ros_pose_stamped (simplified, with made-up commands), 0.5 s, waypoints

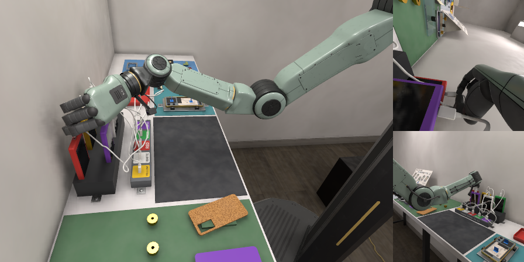R 578 670 197, 59 71 -39, -67 70 26, 0, tips 22 49 128, 27 61 130, 8 54 76, -14 52 68. Base. Camera 107 832 532, 44 -66 -61, -79 -61 9
pose: {position: {x: 0.5778, y: 0.6701, z: 0.1971}, orientation: {x: -0.245, y: 0.798, z: 0.303, w: 0.460}}
gripper: {position: 0.0000}
thumb: {thumb_x: 0.0216, thumb_y: 0.0488, thumb_z: 0.1280}
index: {index_x: 0.0265, index_y: 0.0611, index_z: 0.1304}
middle: {middle_x: 0.0083, middle_y: 0.0540, middle_z: 0.0758}
ring: {ring_x: -0.0136, ring_y: 0.0521, ring_z: 0.0677}
base: {forward: 0.0000, left: 0.0000, turn_left: 0.000}

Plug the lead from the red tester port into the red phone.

pose: {position: {x: 0.5788, y: 0.6683, z: 0.1947}, orientation: {x: -0.245, y: 0.798, z: 0.302, w: 0.460}}
thumb: {thumb_x: 0.0240, thumb_y: 0.0610, thumb_z: 0.1220}
index: {index_x: 0.0276, index_y: 0.0490, index_z: 0.1222}
middle: {middle_x: 0.0083, middle_y: 0.0538, middle_z: 0.0764}
ring: {ring_x: -0.0136, ring_y: 0.0522, ring_z: 0.0677}
base: {forward: -0.0002, left: 0.0000, turn_left: 0.000}
